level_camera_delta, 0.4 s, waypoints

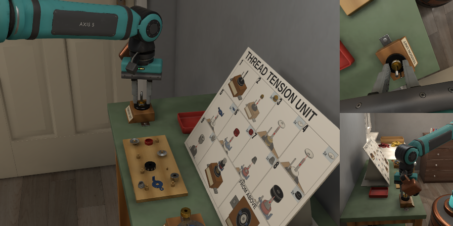R -71 561 1044, -2 100 0, -100 -2 3, 27. Camera 616, 1 50 86, 100 -2 0

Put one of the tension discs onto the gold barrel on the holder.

R510450450500500500505
